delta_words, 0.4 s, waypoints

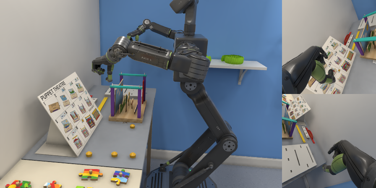R -70 288 1971, -21 96 -16, -80 -27 -54, 26, tips 16 18 124, 15 75 126, 7 43 74, -10 41 66, -21 39 60. L -164 310 1111, -18 97 18, 66 26 -71, 26, tips 16 -18 107, 16 -76 108, 6 -43 74, -10 -40 66, -21 -39 59. Base. Camera 1413, 1 32 95, 100 -2 0

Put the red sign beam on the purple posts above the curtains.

R right 7 up 7 near 10 tipaway 1 close 1t500500500i500500500m499500500r500500500l500500500 L right 6 down 1 near 10 tipaway 1 open 1t500500500i500500500m500499499r500500499l500500500 B498502500
